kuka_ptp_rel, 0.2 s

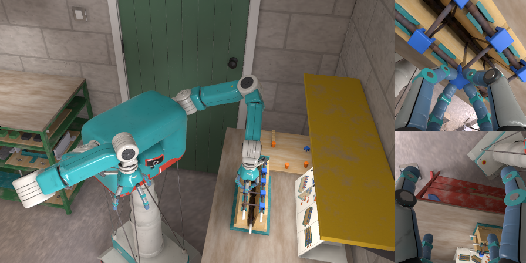R joints 114 83 -69 119 -52 103 157, 322 -267 369, 0 1 -100, 0 100 1, 126, tips 0 -73 123, 72 0 123, 0 72 123, -72 0 123. L joints 113 53 -110 98 -65 66 89, 480 194 164, 1 0 -100, 84 55 1, 16, tips 0 14 123, 15 0 122, 0 -16 123, -15 0 123. Torso joints 392. Base. Camera 1027 -716 1287, -53 58 -62, 73 69 1

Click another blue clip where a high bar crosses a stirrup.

R: PTP_REL {A1 -0.01, A2 0.07, A3 0.01, A4 0.05, A5 0.01, A6 -0.01, A7 -0.02}
L: PTP_REL {A1 -0.65, A2 -0.35, A3 -0.36, A4 0.38, A5 -1.09, A6 -1.21, A7 0.69}
L: GRIP(1.7)
